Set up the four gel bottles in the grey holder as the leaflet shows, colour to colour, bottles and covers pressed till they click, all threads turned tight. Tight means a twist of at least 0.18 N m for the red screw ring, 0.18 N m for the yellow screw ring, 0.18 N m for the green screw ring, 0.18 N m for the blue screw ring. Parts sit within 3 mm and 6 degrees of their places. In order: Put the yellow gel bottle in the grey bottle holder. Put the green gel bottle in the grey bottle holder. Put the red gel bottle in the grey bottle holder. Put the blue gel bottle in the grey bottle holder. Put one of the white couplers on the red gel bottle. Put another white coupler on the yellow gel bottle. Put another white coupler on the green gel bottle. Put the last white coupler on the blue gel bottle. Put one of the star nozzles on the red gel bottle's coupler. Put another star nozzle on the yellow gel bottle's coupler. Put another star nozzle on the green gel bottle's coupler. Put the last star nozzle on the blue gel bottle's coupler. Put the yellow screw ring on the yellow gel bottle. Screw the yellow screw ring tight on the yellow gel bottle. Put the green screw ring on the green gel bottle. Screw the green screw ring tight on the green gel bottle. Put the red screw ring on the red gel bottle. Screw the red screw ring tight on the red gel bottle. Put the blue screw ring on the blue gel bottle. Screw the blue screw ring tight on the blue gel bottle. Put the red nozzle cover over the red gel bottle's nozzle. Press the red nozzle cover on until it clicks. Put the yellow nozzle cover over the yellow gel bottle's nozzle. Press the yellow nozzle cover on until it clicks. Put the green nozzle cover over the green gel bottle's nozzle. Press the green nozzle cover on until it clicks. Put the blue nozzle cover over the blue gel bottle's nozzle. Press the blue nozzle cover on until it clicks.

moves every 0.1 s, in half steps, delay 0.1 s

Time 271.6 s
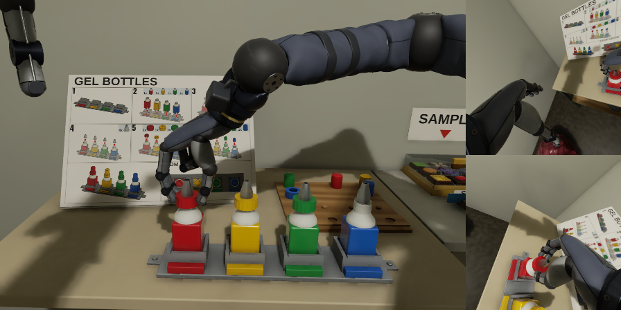C519 R486562382500600500415500552028t515524624i523568625m506567625r490542556l478541551e578504407 L456511327500600500574500433096t515512623i521394624m504394625r487393622l472396602e459499240

R501500497500606500500e423496454
R499502498502606499500
R499502498501606497500e421508439
R501502497499604498500
R502502499499592498500e438500440
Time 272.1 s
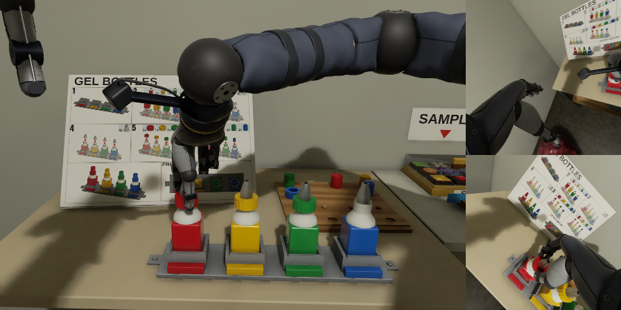C519 R485562382499600500496500600028t515524624i523568625m506567625r490543556l478542551e559506393 L456511327500600500574500433096t515512623i521394624m504394625r487393622l472396602e459499240

R500502500498574497500e450476444
R500500500499548498500e468476461
hold
hold
Rt502515496i499492498m500494498
